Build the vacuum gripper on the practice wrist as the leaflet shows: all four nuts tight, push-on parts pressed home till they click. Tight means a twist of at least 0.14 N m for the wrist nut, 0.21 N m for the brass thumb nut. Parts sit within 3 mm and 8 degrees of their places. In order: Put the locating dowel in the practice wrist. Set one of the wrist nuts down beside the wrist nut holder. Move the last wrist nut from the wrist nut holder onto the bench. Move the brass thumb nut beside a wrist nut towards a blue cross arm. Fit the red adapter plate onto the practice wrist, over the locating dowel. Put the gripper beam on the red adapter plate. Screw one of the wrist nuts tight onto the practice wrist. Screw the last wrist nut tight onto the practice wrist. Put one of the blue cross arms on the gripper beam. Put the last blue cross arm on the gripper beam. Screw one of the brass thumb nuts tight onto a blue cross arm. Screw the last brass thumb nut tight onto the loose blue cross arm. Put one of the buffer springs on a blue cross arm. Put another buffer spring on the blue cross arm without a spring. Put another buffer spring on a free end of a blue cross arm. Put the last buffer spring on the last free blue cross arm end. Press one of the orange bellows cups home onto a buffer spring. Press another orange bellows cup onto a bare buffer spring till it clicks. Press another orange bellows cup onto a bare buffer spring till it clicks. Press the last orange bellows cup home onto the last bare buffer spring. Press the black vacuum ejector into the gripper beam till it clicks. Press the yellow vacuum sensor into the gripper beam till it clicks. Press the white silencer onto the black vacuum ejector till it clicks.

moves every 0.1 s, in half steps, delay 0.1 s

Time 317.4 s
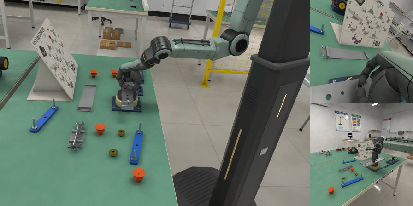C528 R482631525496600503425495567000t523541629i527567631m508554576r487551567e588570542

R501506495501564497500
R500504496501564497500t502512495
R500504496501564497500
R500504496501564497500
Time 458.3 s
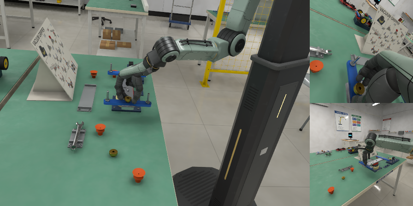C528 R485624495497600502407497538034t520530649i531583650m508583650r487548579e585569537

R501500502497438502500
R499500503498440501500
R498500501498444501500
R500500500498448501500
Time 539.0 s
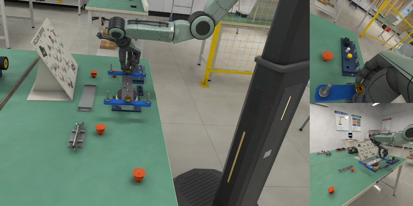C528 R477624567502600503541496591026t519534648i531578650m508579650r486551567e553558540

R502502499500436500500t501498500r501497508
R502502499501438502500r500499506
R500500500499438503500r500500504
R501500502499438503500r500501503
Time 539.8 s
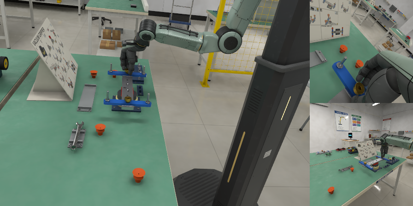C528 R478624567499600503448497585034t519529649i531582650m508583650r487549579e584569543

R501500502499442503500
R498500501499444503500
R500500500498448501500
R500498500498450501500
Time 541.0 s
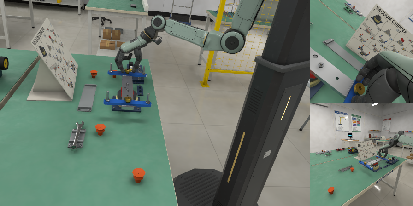C528 R478624567496600500402496479034t519529649i531582650m508583650r487548580e589570549

R501500502497438499500
R499498503499438498500
R498498501500438500500
R498500501499438498500
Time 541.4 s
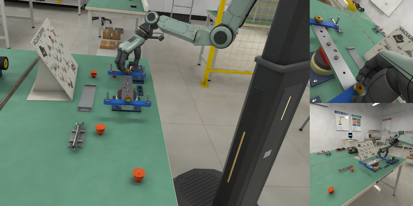C528 R478624567496600498426496432034t519529649i531582650m508583650r487548580e575566557

R499500503499438498500
R498498501499438498500
R500498500501438497500
R500498500502438499500
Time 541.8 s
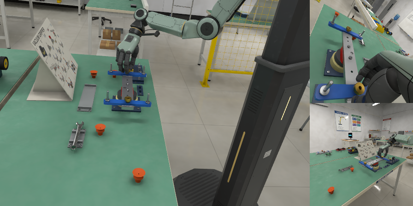C528 R478624567498600496466495406034t519529649i531582650m508583650r487548580e559559564

R498500501499438498500
R497500499501438497500
R499498498502438499500
R500498500500438500500
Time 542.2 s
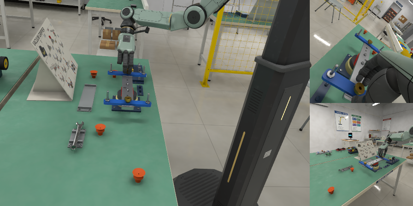C528 R477624567500600496508496400034t519529649i531582650m508583650r487548580e547551567

R499498498499438498500
R499498498502440499500
R497498499502446499500
R500498500502466499500
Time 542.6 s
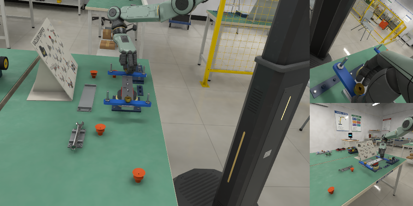C528 R477624567501600496553496415034t519529649i531582650m508583650r487548580e532538568

R500498500502488499500
R502500499
hold
Rt500501500m500499500
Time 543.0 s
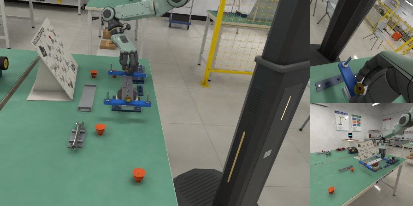C528 R477624567503600497565496424034t519529649i531582650m508583650r487548580e527532567

Rt500505500i500496500m500495500
hold
Rt500505500i500496500m500495500
Rt500504500i500496500m500495500
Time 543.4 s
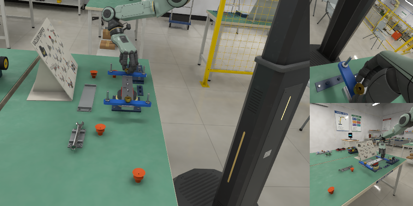C528 R477624567503600497565496424026t520534649i531579650m508578650r487548580e527532567

Rt500504500i500496500m500495500
Rt500499500i500496500m500499500
Rt500505499i500498500m500497499
Rt502522493i498491497m499489495r500500497
Rt503533488i498486495m499484493r500500496
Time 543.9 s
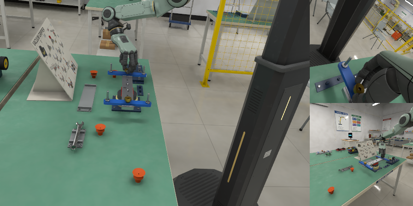C528 R477624567503600497565496424022t519535649i531576650m508576650r487548580e527533567

R500500500500502500500t503531488
R500500500500522500500t503530489i498486495r500500497
R501500502500546500500r500500497
R503500501500556500500t503531488i497485495m499484493r500500497
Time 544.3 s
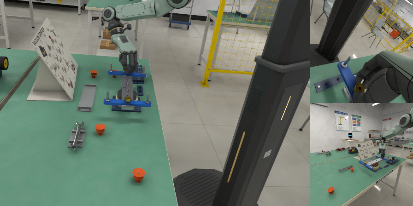C528 R477624567503600497555496417018t520538648i531575650m508575650r487548575e532538568

R503500501500560500500t504535486i497483494m499481492r500501497
R501500502500562500500t505539483i497481493m499480491r500501497
R500500500500562500500t506541481m499479489r500501497
R500500500501560502500r500501497
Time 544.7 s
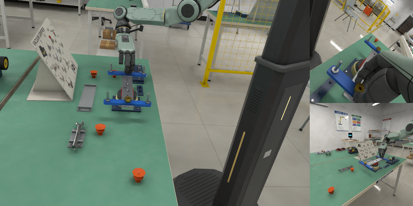C528 R478624567502600496518496402017t519538648i531574650m508575650r487549572e543548568

R502500499499560503500i496481492
R502500499498562501500
R500500500500560500500i496480492m500479490r500502498
R500500500501560502500
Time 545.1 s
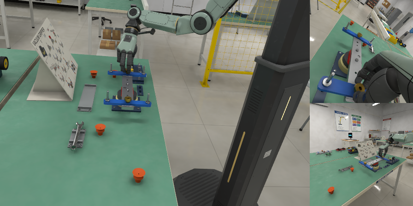C528 R478624567499600496465496406017t520539648i531574649m507575649r486550569e563561563

R500500500501560502500
R502502499500560500500
R502502499500560500500
R501502497500560500500
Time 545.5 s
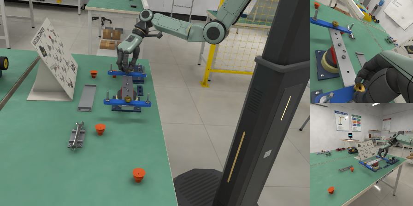C528 R478624567498600497431496428017t520538648i532574649m508575650r486552567e574566558

R499502498500560500500
R499502498500560500500
R499502498503560501500
R499502498503556501500
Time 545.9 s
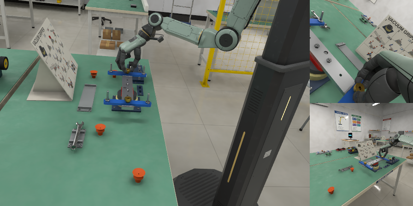C528 R478624567497600498406496467017t520538648i532574649m508575649r486552567e586569551

R500504500500552500500
R500504500500550500500
R500504500500550500500
R500504500502548499500
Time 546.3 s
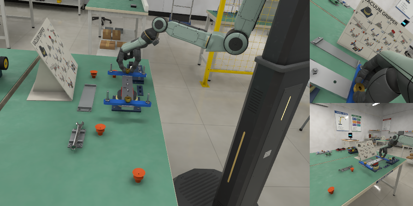C528 R478624567496600500400496508017t520538648i532574649m508575649r486552567e593570546

R498504501502548499500
R498504501500550500500
R498504501499550498500
R498504501501552497500
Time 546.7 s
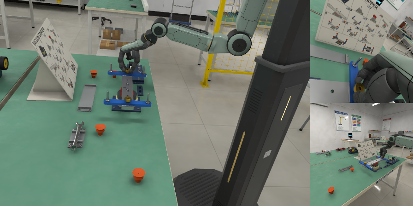C528 R478624567495600502413495548017t520538648i532574649m508575649r486552567e594570545

R498504501501556497500
R498504501501558497500
R498504501501560497500
R499504503501562497500
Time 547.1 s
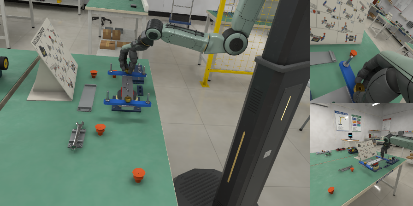C528 R478624566497600503436496577017t520538648i532574649m508575649r486552567e588570544

R501504502501556497500
R501504502501532497500
hold
R502502503499502498500
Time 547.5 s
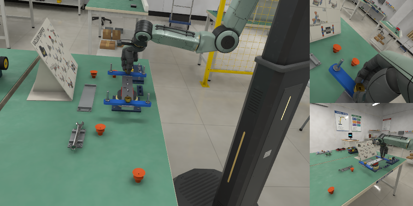C528 R478624566498600504469495595017t520538648i532574649m508575649r486552567e578568542

hold
Rt503529489i497486495m499485494
Rt501509498i499496499m500496499
R501504502t500499500i500501500m500501500
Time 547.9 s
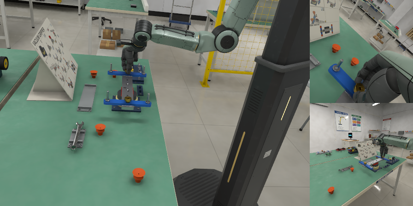C528 R478624566498600504469495595018t519538648i532574649m508575650r486552567e578568542

hold
R503504501499492498500i500501500m500501500
R503504501499470498500t500500499i500501500m500501500
R503502501499450498500t500498500i500503500m500503500
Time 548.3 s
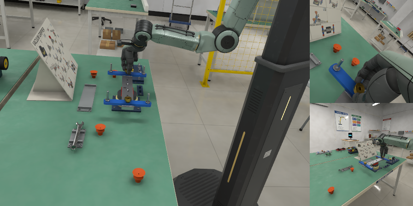C528 R478624567498600504460496591022t520535649i532576650m508577650r486552567e581568543

R502500503500440500500t500493500i500508500m500508500r500498504
R501500502499438503500i499509500r500498506
R500500500499440503500t500496500i499505500m500504500r500499506
R500500500500444500500i499500500m500499500r500499507
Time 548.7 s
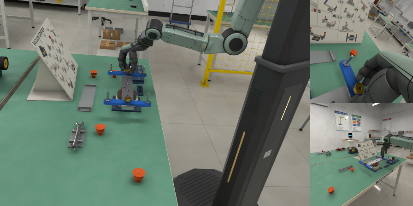C528 R478624567497600503423496564037t519529648i531585650m508584650r487550572e591570544

R501500502500446500500t500501500m500499500r500499506
R501498502499448503500r500498505
R501500502499450503500r500499503
R501500502498452501500
